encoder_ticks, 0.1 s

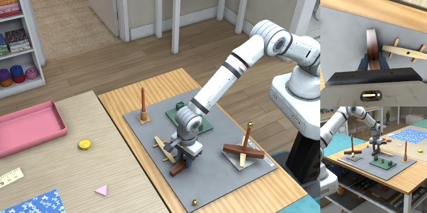R joints -14 53 76 0 51 -13, 696 159 929, 1 1 -100, 45 -89 0, 29. Torso joints 572. Base. Camera 1058 889 1953, -25 -69 -68, -94 34 0
1890,2646,2915,2052,2625,1902,29,572,0,0,2048

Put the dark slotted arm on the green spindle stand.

1894,2611,2936,2036,2641,1838,0,572,0,0,2048
